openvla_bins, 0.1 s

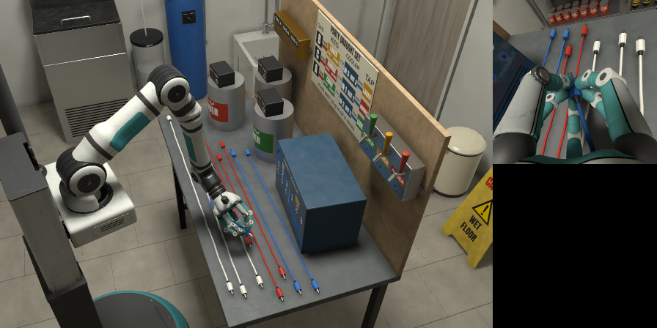R -5 230 1748, 59 80 -12, -51 48 72, 14, tips 0 -16 143, 13 -4 141, 10 10 142, -10 11 142, -13 -5 141. Base. Camera 1452, 0 -74 -68

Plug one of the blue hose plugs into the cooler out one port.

132 123 131 122 115 120 0 128 128 128 127 128 127 128 128 128 129 128 129 129 128 127 128 128 128
